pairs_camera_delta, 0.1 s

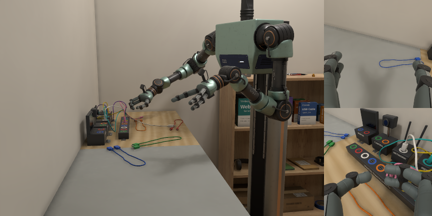R -157 1 1843, -56 57 -60, -78 -12 61, 20, tips 0 -19 129, 12 18 131, -12 18 131. L 83 -23 1252, -82 48 -30, -42 -15 90, 126, tips 0 75 145, 12 -74 147, -12 -74 147. Base. Camera 1228, -1 -99 -17

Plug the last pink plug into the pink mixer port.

R: position x=+8 y=-14 z=+14 rotation rx=+5.2 ry=-9.2 rz=-11.6 grip=+1 thumb thumb_x=+0 thumb_y=+0 thumb_z=+0 index index_x=+0 index_y=+1 index_z=-1 middle middle_x=+0 middle_y=+0 middle_z=+0 | L: position x=+0 y=+0 z=+0 | base forward=+0 left=+0 turn_left=+0.0
